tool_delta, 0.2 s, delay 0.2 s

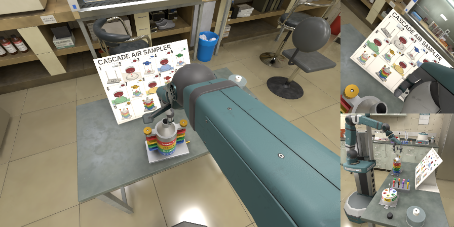R -11 385 299, 1 100 0, -33 0 94, 25, tips 15 19 125, 15 75 125, 7 44 74. Base. Head 70 52. Camera 1422, 0 79 62, 100 0 0

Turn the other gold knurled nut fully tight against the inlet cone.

R561503520499500488499t500500500i500500500m500500500 B500500500
